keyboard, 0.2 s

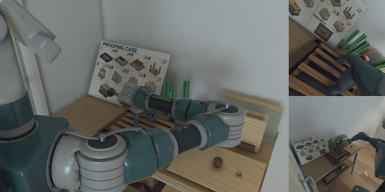R -11 601 826, -1 100 0, 54 0 84, 81, tips 16 -1 125, 24 94 126, 7 94 125, -10 43 56, -22 42 51. Base. Camera 662, -1 49 87, 100 1 0

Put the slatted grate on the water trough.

> f7 x15
